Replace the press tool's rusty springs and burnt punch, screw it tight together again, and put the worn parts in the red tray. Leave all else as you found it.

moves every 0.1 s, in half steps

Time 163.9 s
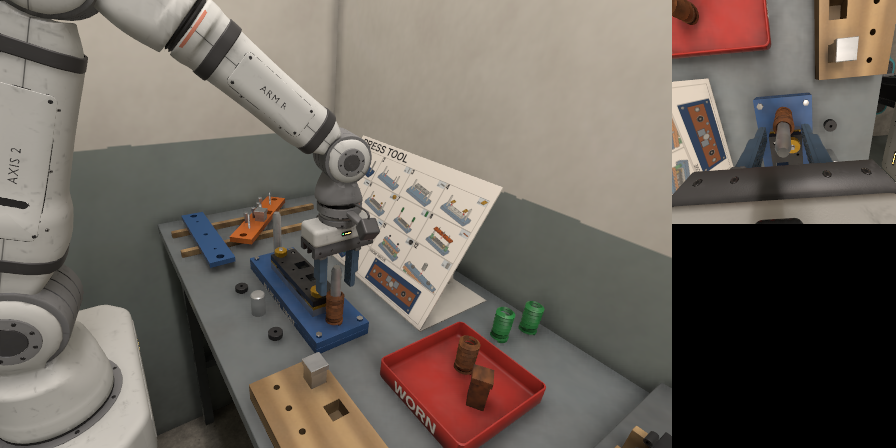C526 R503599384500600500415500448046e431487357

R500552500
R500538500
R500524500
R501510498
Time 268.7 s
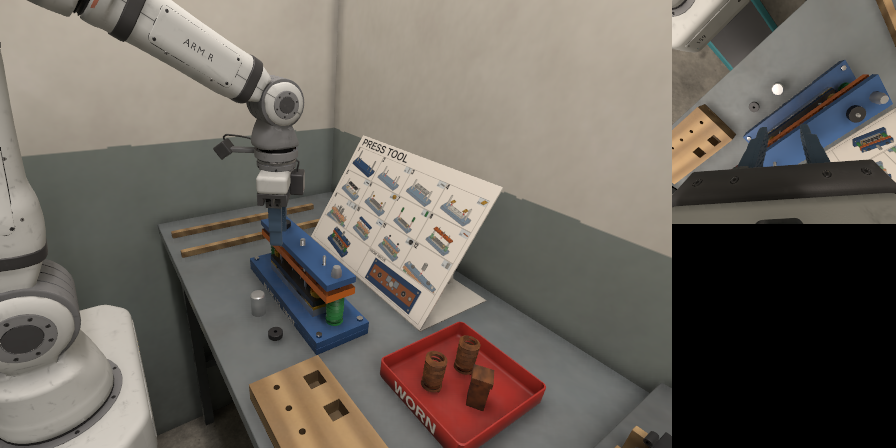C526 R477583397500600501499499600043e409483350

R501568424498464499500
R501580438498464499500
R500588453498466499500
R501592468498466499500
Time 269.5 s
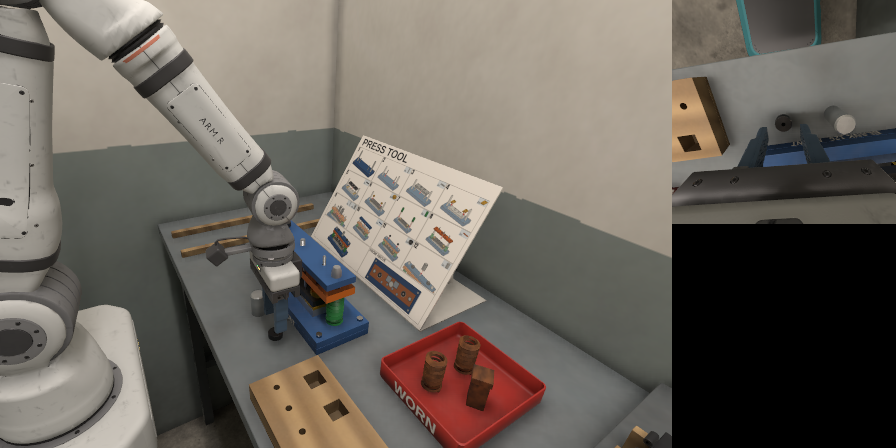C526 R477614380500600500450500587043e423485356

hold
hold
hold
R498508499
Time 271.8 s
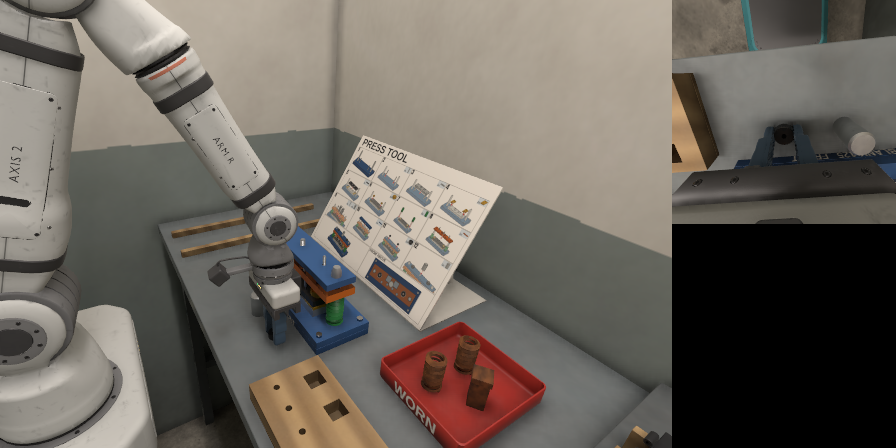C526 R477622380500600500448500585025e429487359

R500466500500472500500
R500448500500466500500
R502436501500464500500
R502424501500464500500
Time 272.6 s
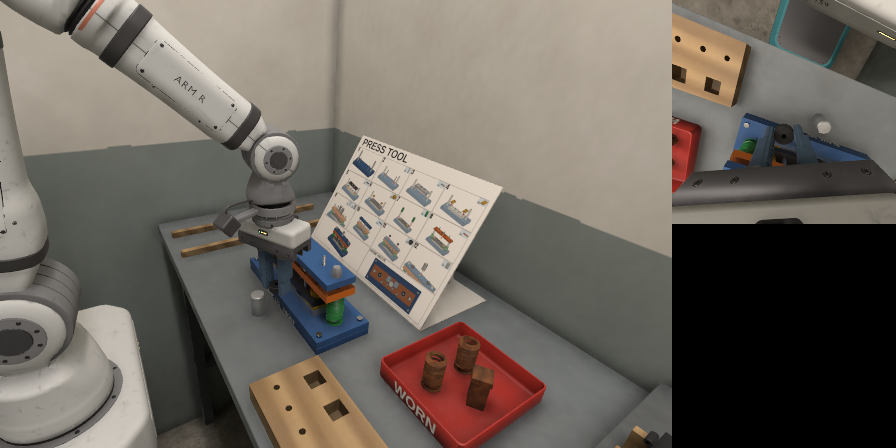C526 R478594381501600500414500551025e409483349

R514420511499466502500
R524426515499466502500
R532436521500466500500
R541460528500466500500
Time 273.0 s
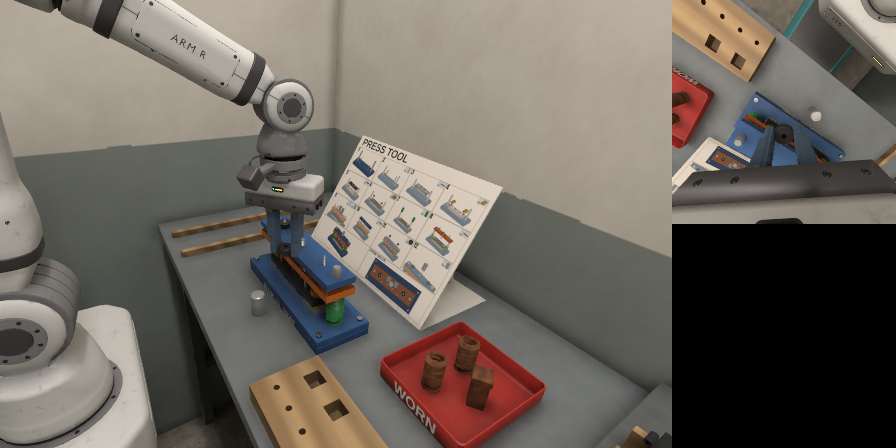C526 R483578384500600500404500528025e406483348

R549484534500466500500
R556504539500466500500
R556514539501466498500
R543518529501466498500
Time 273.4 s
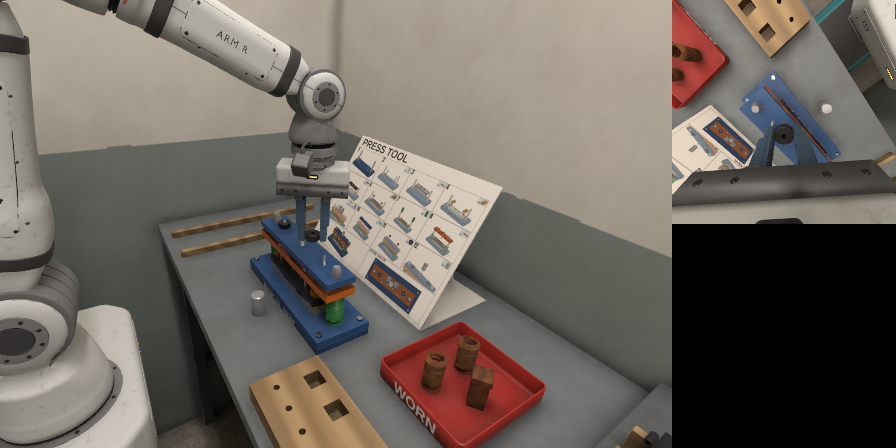C526 R494578392500600500400500503025e418484354

R529518519500468500500
R513512510500480500500
R505508504
hold
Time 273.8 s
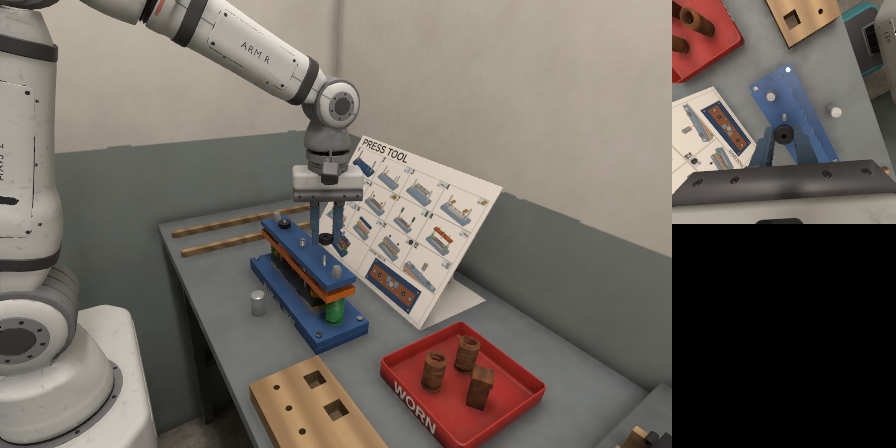C526 R498581395500600500401500487025e422485356

hold
hold
R499510492
R498520486
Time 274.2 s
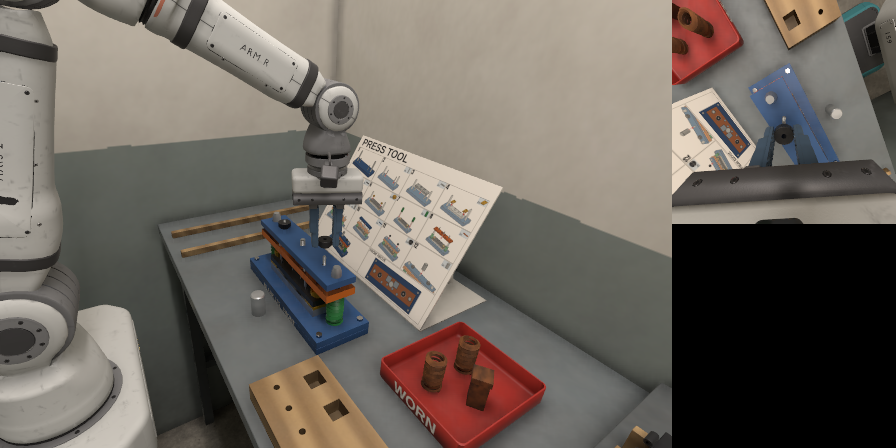C526 R498582393500600500401500487025e422485356

R498518489
R501512496
R500508500
R500510500
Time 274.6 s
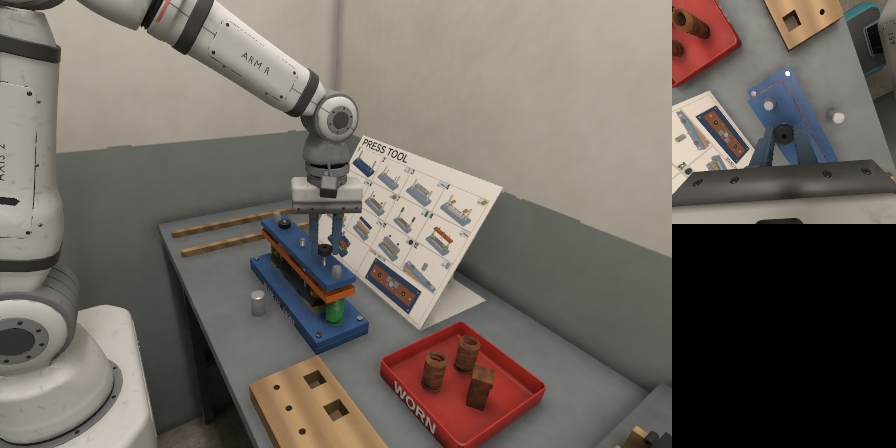C526 R498585393500600500401500487025e423485357

R500510500
R500512500
hold
hold
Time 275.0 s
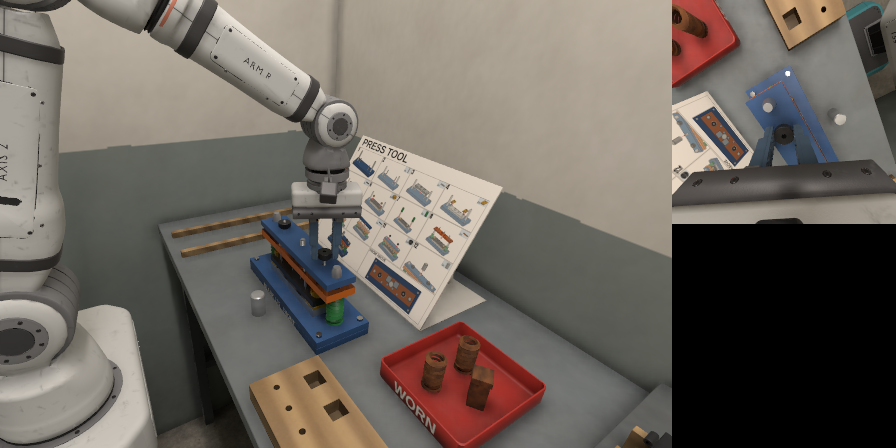C526 R498587393500600500401500487025e424485357

hold
R500506500
R500510500
R500512500
R498512499500506500500
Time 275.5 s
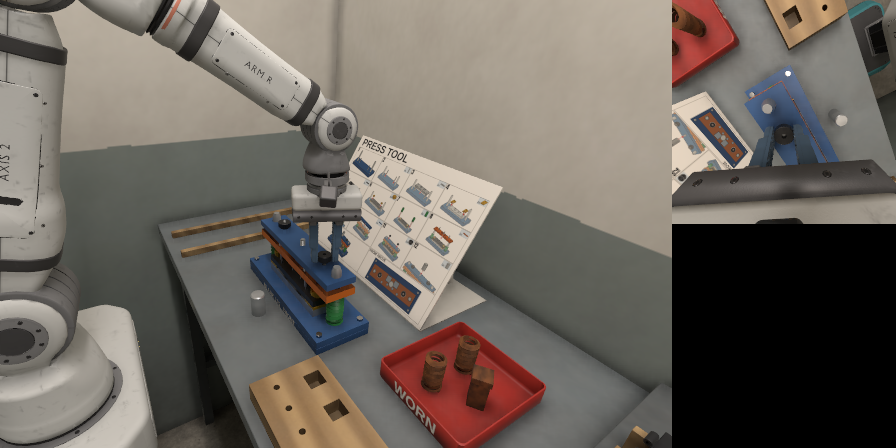C526 R498589393500600500401500487025e425486357

R498508499500546500500
R498504499500588500500
R500504500500610500500
R500504500502614501500
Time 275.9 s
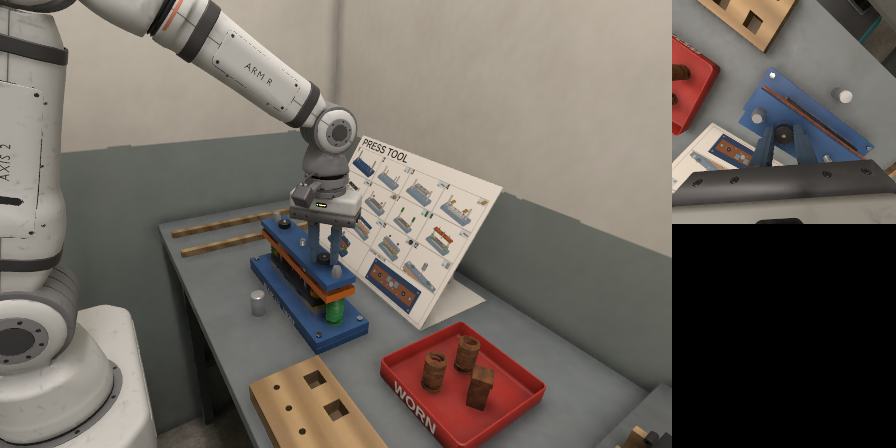C526 R498589393500600500408500539025e425486357

R500504500502614501500
R500504500500616500500
R500504500502616501500
R500504500502616501500
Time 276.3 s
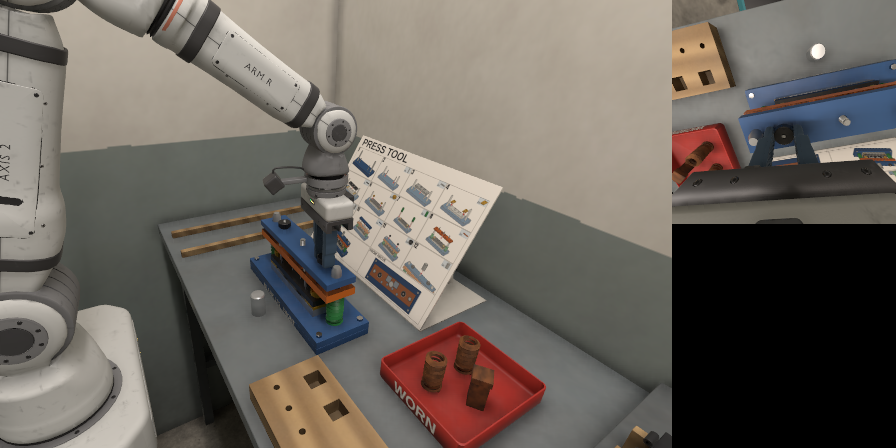C526 R498589393500600500467500594025e425486357

R500504500502614501500
R500504500502614501500
R500504500502616501500
R500504497502616501500
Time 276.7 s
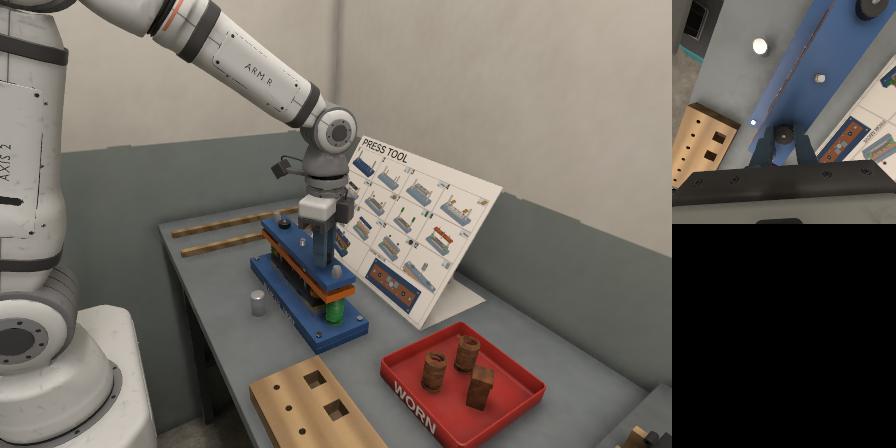C526 R498589393500600500548500588025e425486358

R500504497502614501500
R500504497502614501500
R500504497500616500500
R500504497500616500500
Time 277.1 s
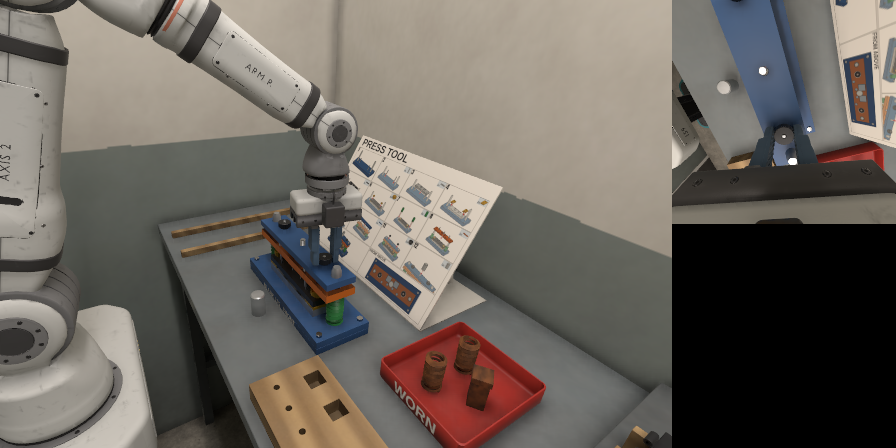C526 R498589393500600500597500524025e425486357

R500504497500616500500
R500504497500616500500
R498504499502614501500
R498504499502606501500
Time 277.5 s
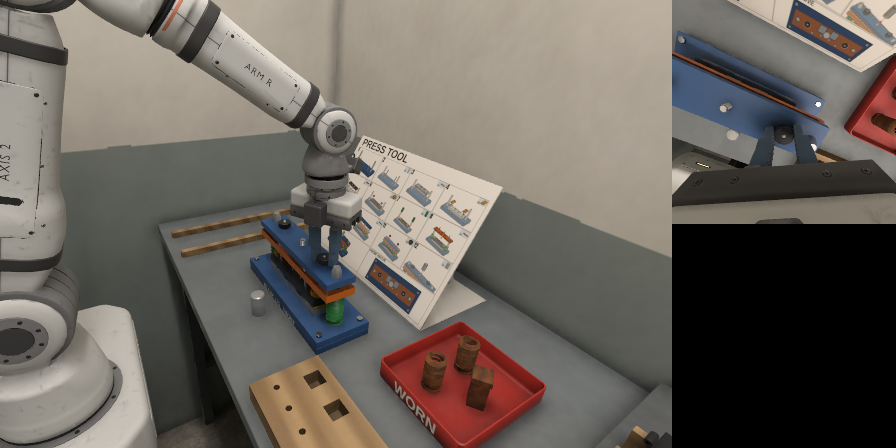C526 R498589393500600500583500444025e425486357

R498504499500570500500
hold
hold
hold
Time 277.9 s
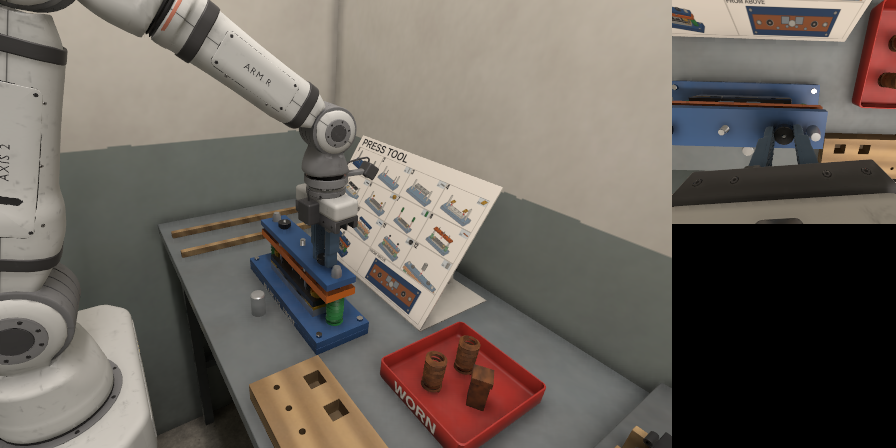C526 R498589393501600500562500422025e425486357

R498504499500500503510
R498504499500500503508
hold
hold
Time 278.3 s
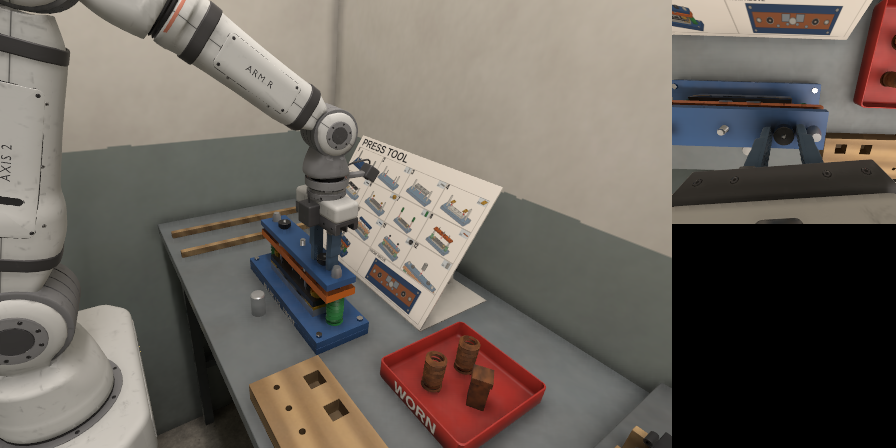C526 R498590393500600500562500422033e425486358

R500498500500476500500
R500498500498432499500
R500500500500398497500
R500500500501388498500
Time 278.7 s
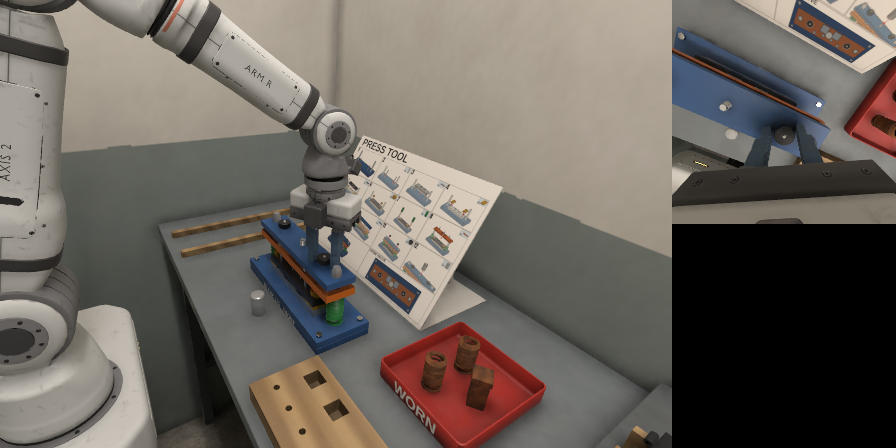C526 R498590393500600500593500464033e425486357

R500498500500386500500
R500498500500386500500
R500500500500386500500
R501500498498386499500
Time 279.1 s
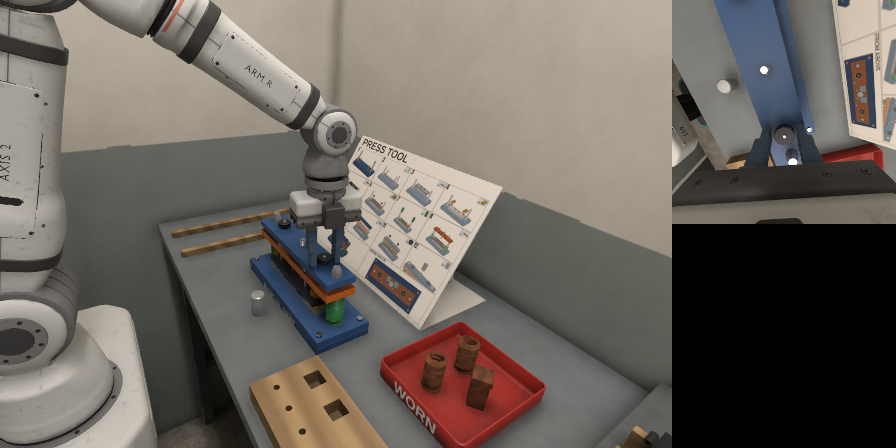C526 R498590393500600500589500545033e425486357

R500500500498386499500
R500500500500386500500
R498500499500386500500
R500498500500386500500
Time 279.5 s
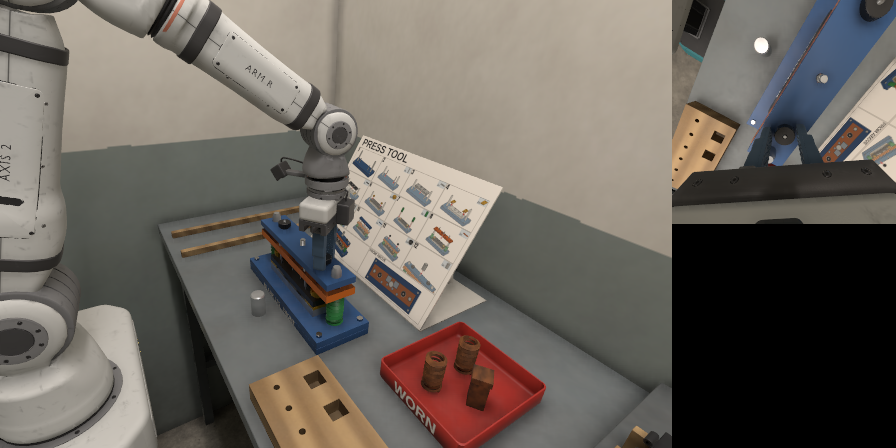C526 R498590392500600500526500596033e425486357

R500498500500386500500
R500500500498386499500
R500500500498386499500
R500500500500386500500
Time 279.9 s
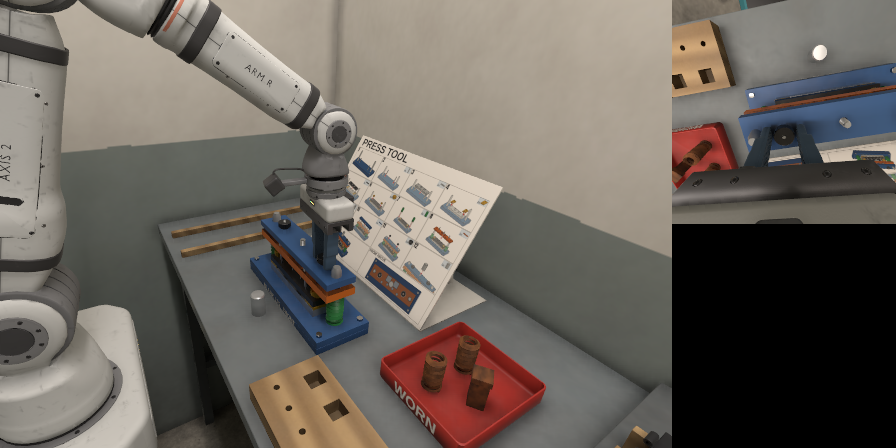C526 R498590393500600500446500584033e425486357

R500500500500386500500
R500500500500386500500
R500498500500386500500
R500498500500386500500
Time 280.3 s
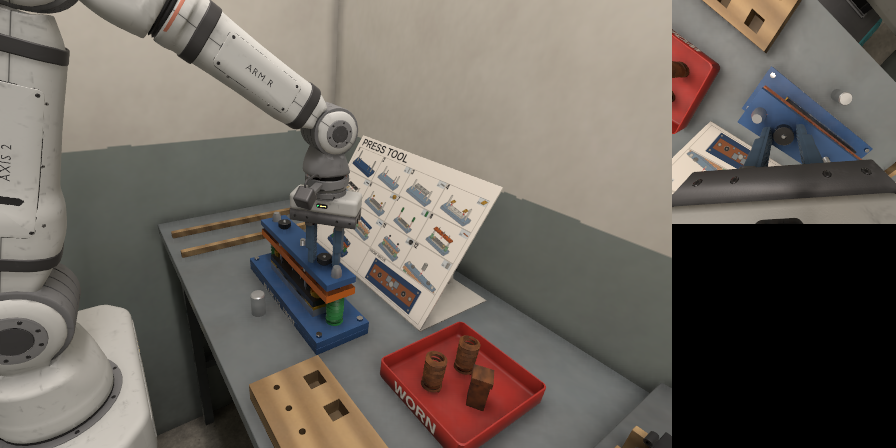C526 R498590393499600500401499516033e425486358

R500500500500386497500
R500500500500386497500
R500498500500386500500
R500498500500386500500
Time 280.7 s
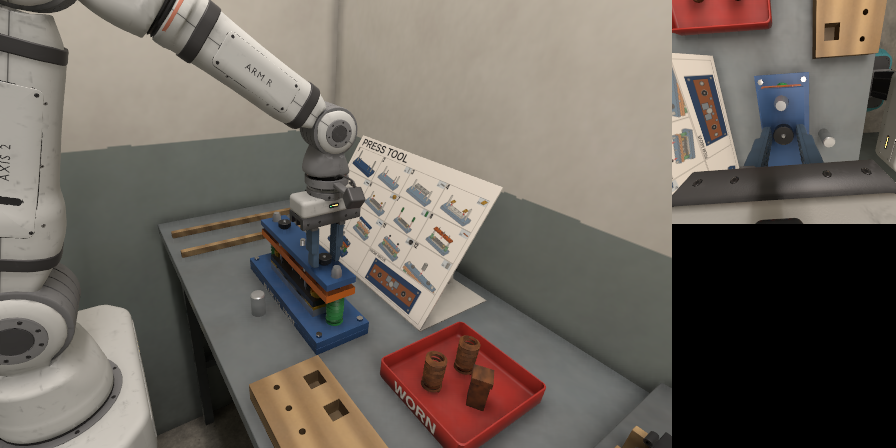C526 R498589393500600500422500437033e425486357

R500500500500386500500
R500500500498386499500
R500500500498386499500
R500500500500386500500
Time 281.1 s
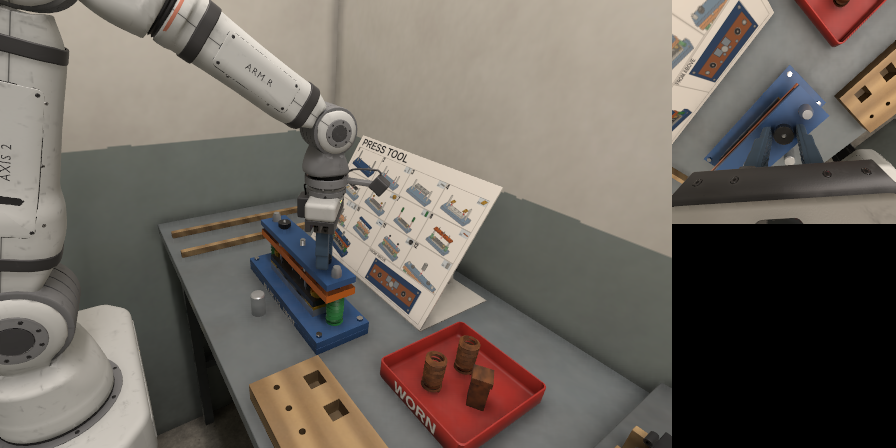C526 R498590393500600499494499400033e425486358

R500498500500410500500
R500500500500456500500
R500500500500488500500
hold
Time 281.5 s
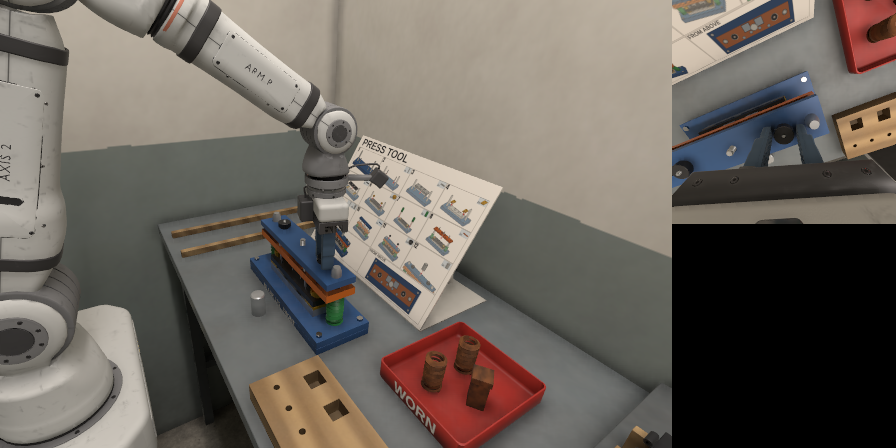C526 R498589393500600500525500403033e425486358

hold
R500498500501500498467
hold
R498500499
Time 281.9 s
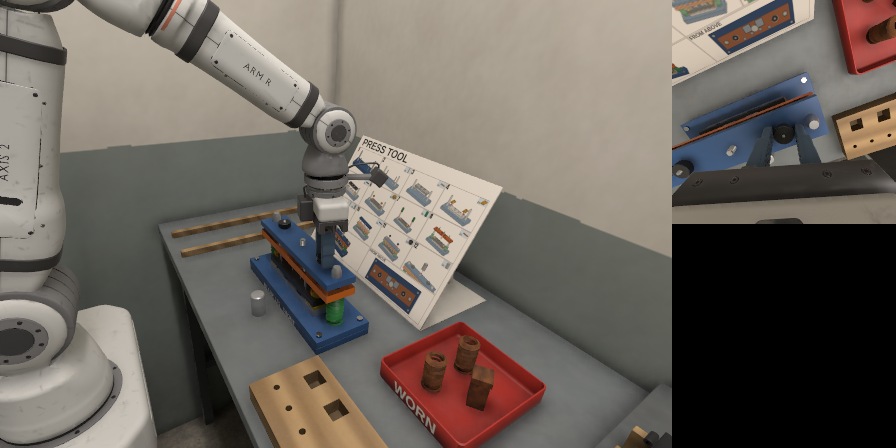C526 R498589393501600500525500403026e425485357

hold
hold
hold
R500502500499526502500
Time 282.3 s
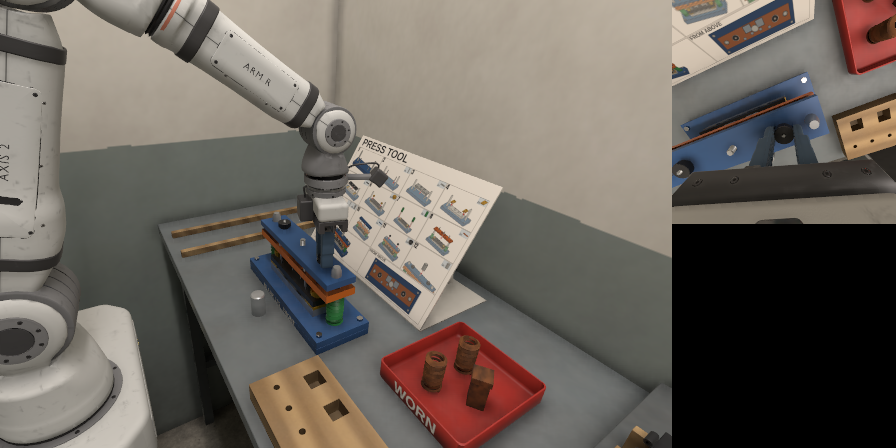C526 R498589393501600500523500403024e425485357

R500502500500570503500
R500502500502602501500
R500502500500614500500
R498502499500616500500
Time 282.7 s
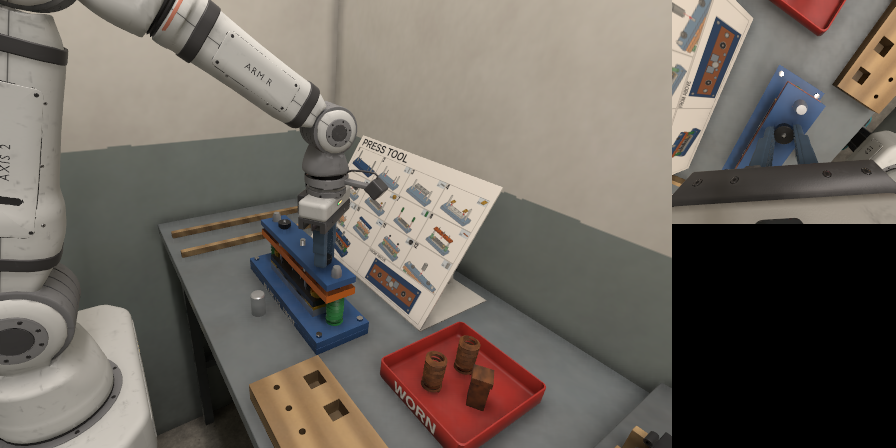C526 R498589393500600500453500412024e425486357

R500502497500616500500
R500502497502616501500
R500502497502614501500
R500502497500614500500
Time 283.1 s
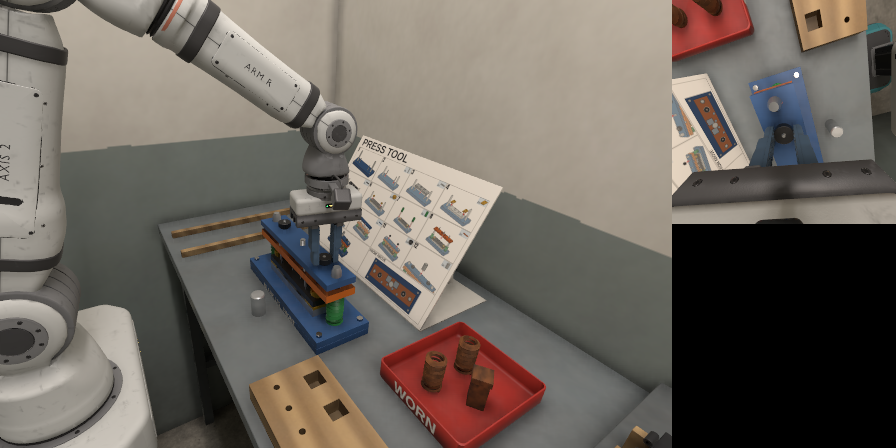C526 R498589393500600500403500476024e425486357

R500502497499616502500
R500502497499616502500
R498502499499616502500
R498502499502616501500
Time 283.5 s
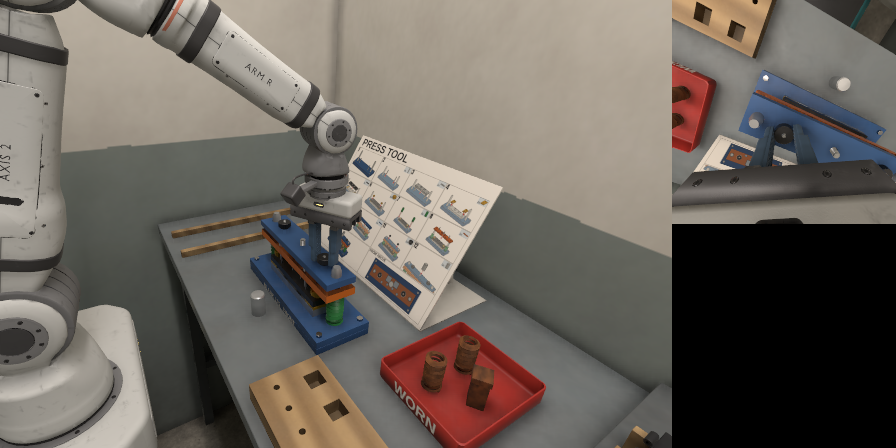C526 R498589393500600500412500547024e425486357

R498502499502616501500
R498502499500616503500
R498502499500614503500
R498502499502614501500
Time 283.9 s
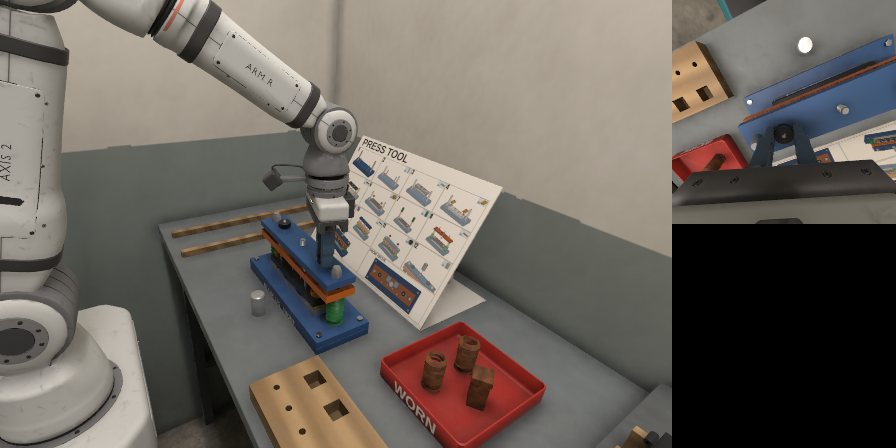C526 R498589393500600500486500599024e425486358

R498502499502616501500
R498502499502616501500
R498502499502616501500
R498502499502616501500
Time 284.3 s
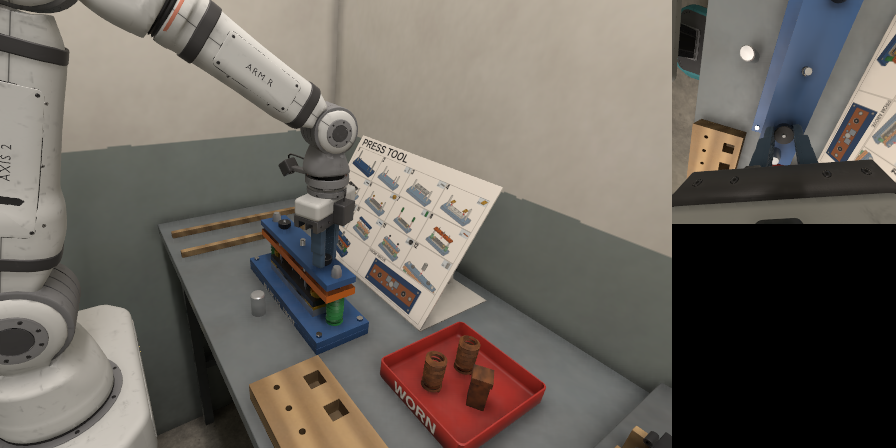C526 R498589393500600500565500576024e425486357

R498502499502616501500
R498502499500616500500
R498502499500616500500
R498502499500614500500
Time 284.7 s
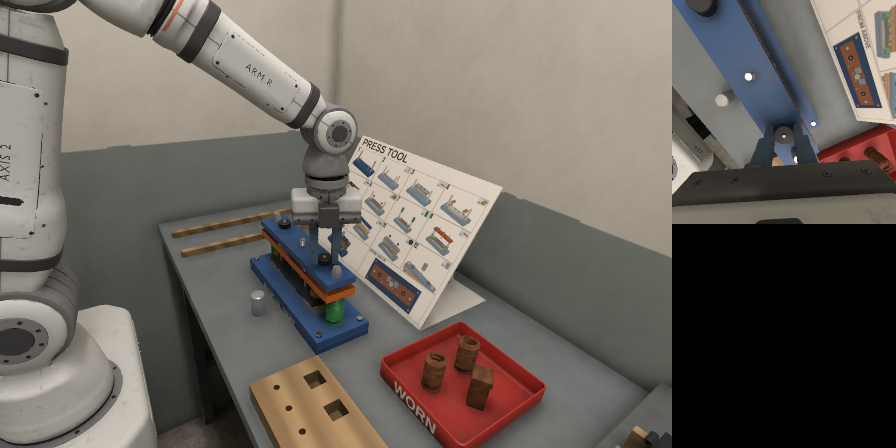C526 R498589393500600500600500503024e425486357

R498502499500614500500
R498502499502616501500
R500502500502616501500
R500500500500590500500
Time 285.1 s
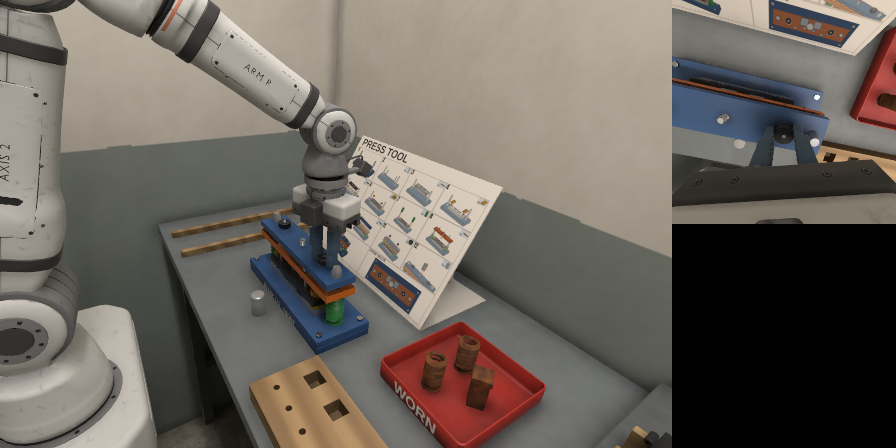C526 R498589393501600500570500429024e425486357

R500500500499546502500
hold
hold
R500500500500500500510
R500500500500500500509
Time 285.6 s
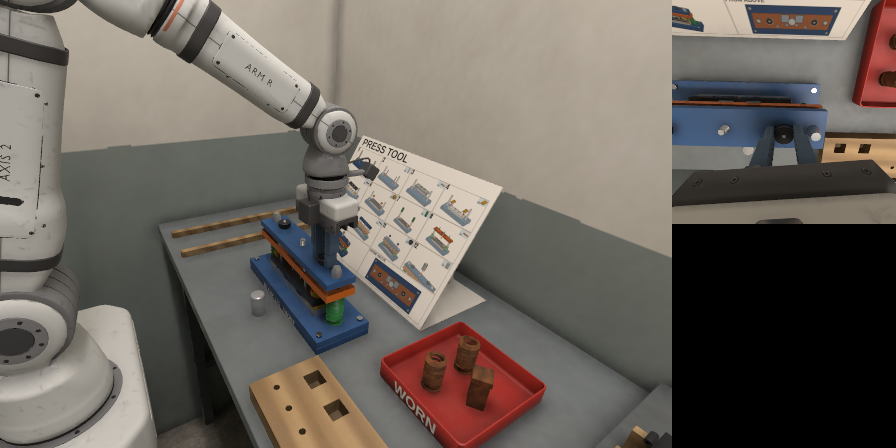C526 R498589393500600500562500421024e425486358

hold
hold
R500500500500492500500
R500500500500454500500
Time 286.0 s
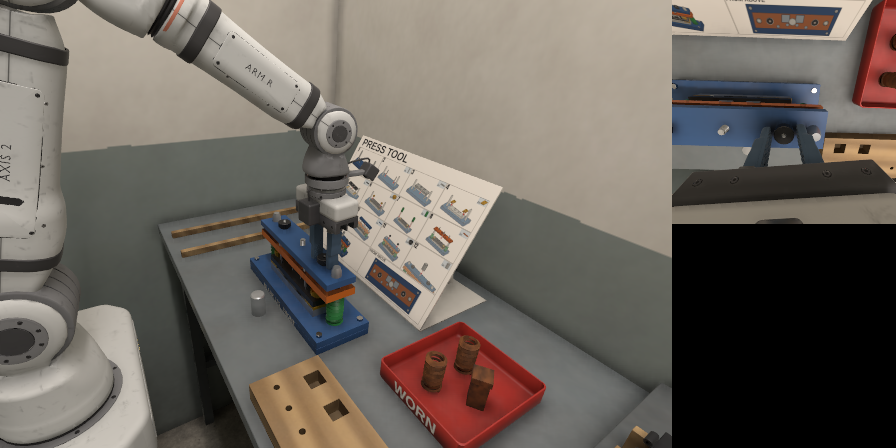C526 R498590393500600500563500423033e425486358

R500500500500412500500
R498500499500390500500
R498500499500386500500
R500500500500386500500
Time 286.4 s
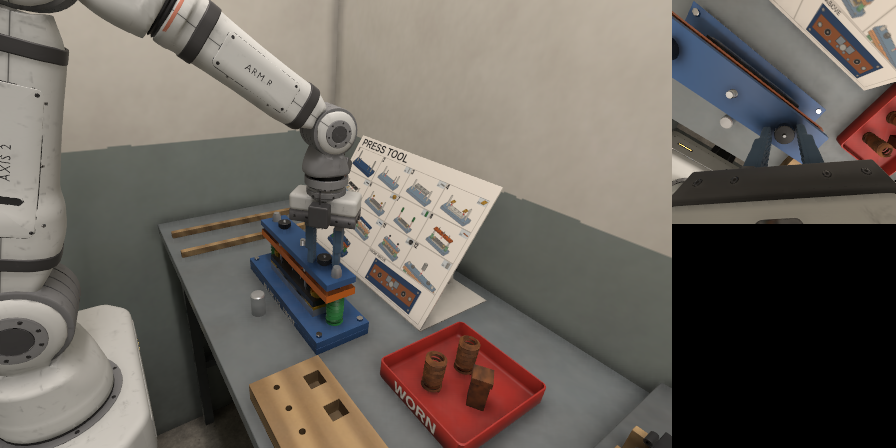C526 R498590393500600500599500484033e425486357

R500500500500386500500
R500500500500386500500
R500498500500386500500
R500498500500386500500
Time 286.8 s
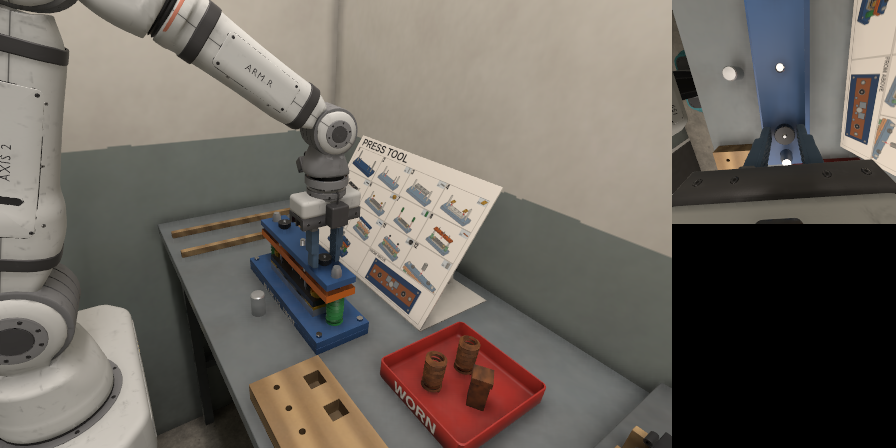C526 R498590393500600500578500563033e425486358

R500500500500386500500
R500500500500386500500
R500500500500386500500
R500500500501386498500
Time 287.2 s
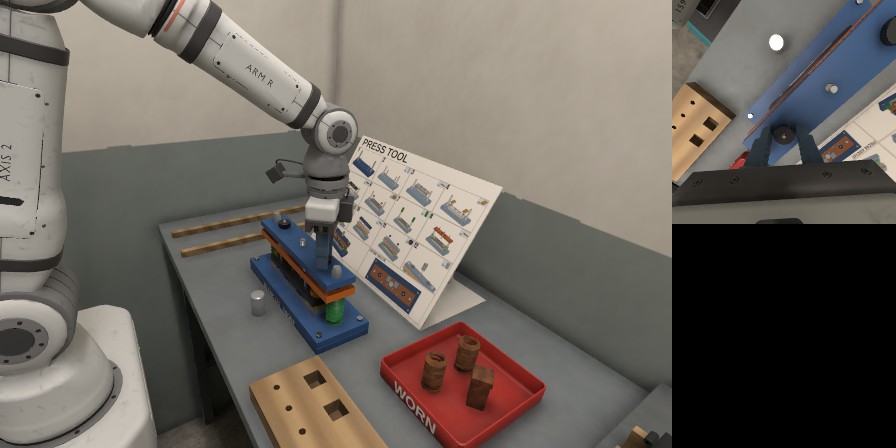C526 R498590393499600500505500600033e425486358

R501500498501386498500
R501500498498386499500
R500500500498386499500
R499500502500386500500
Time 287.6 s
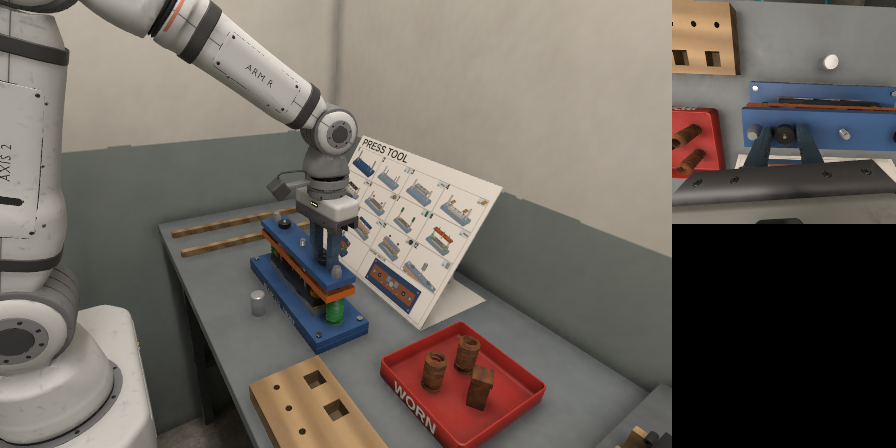C526 R498590393500600500429500571033e425486357

R500498500500386500500
R500500500498386499500
R500500500498386499500
R500500500500386500500
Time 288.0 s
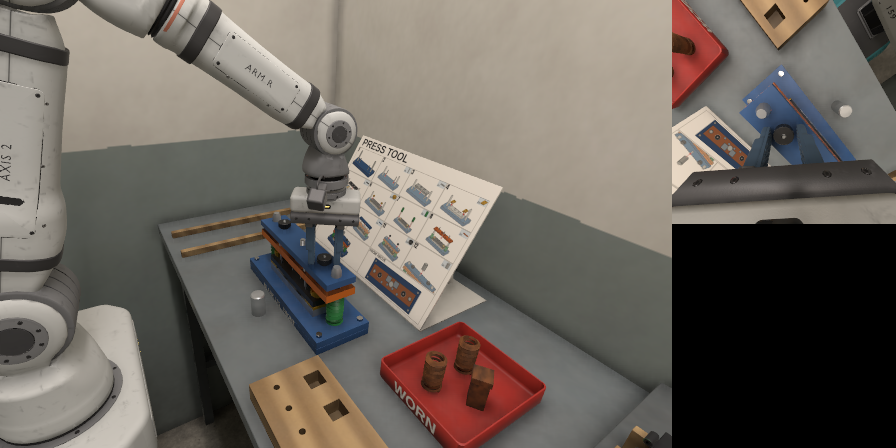C526 R498590393500600499400500495033e425486358

R500500500500386500500
R500500500500386500500
R500498500501386498500
R500498500501386498500
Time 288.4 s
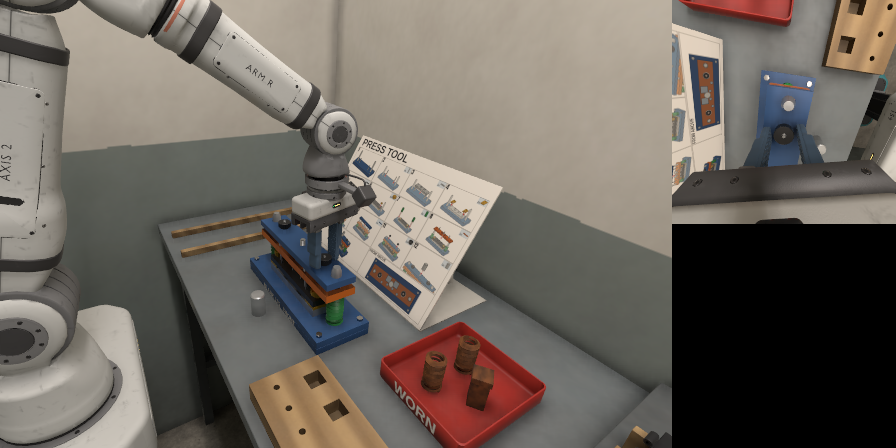C526 R498590393500600500437500422033e425486357

R498500499498386499500
R500500500498386499500
R500500500500394500500
R500500500500432500500
